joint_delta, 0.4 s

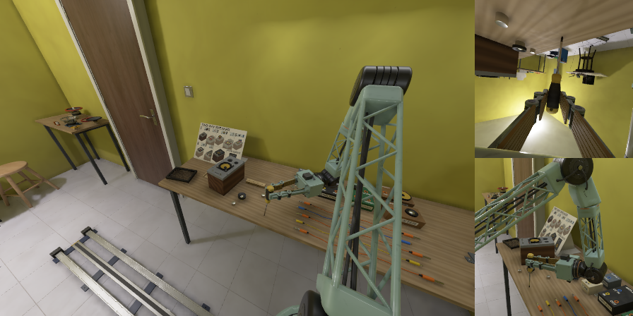R joints 52 54 115 47 93 9, 508 -205 165, 15 99 -7, -99 15 1, 33. Torso joints 31. Base. Head -24 32. Camera 61 174 722, 77 -34 -54, -40 -92 0

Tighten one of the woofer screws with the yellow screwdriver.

R492421523479382538495 B500500500
